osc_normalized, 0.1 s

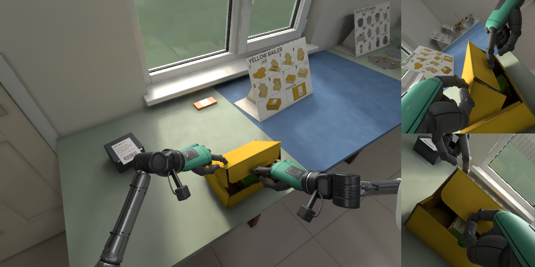R 445 12 108, 23 10 -97, 88 41 25, 0, tips 33 78 94, 28 109 121, 5 41 64, -10 37 59, -22 37 55. L 518 190 141, 12 -27 -96, -36 89 -29, 0, tips 33 -78 95, 28 -110 121, 5 -40 64, -10 -38 59, -22 -37 55. Base. Camera 157 288 679, 69 -15 -70, -23 -97 -2

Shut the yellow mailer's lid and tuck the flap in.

[-0.015, -0.006, -0.041, 0.000, 0.000, 0.000, 1.00, 0.000, 0.000, 0.000, 0.006, 0.004, 0.001, 0.000, 0.000, 0.000, 0.000, 0.000, 0.000, 0.000, 0.000, 0.000, -0.023, -0.007, -0.031, 0.015, 0.007, -0.006, 1.00, 0.000, 0.000, 0.000, 0.000, 0.000, 0.000, 0.000, 0.000, 0.000, 0.000, 0.000, 0.000, 0.000, 0.000, 0.000, 0.000, 0.000, 0.000]
